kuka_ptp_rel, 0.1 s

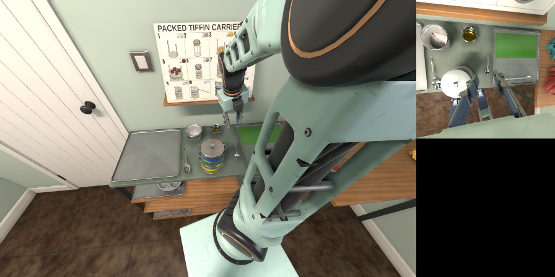R joints -35 -2 -50 122 -16 49 -7, 403 -161 274, 15 -23 -96, 0 -97 23, 41. Torso joints 354. Base. Head -20 48. Camera -6 108 689, 63 -23 -74, -34 -94 0

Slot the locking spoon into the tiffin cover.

PTP_REL {A1 1.59, A2 2.86, A3 -0.97, A4 -2.30, A5 2.37, A6 1.33, A7 -6.65}
